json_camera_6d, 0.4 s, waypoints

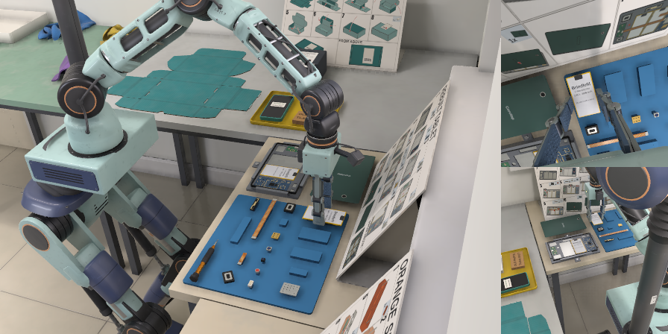R 165 95 1299, 8 82 57, -37 55 -75, 49. Base. Camera 1642, -8 -82 -57
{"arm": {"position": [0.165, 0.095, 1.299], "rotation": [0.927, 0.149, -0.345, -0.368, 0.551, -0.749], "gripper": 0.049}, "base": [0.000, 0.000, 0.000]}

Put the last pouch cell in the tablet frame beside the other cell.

{"arm": {"position": [0.158, 0.074, 1.304], "rotation": [0.924, 0.152, -0.350, -0.373, 0.549, -0.748], "gripper": 0.047}, "base": [0.000, 0.000, 0.000]}
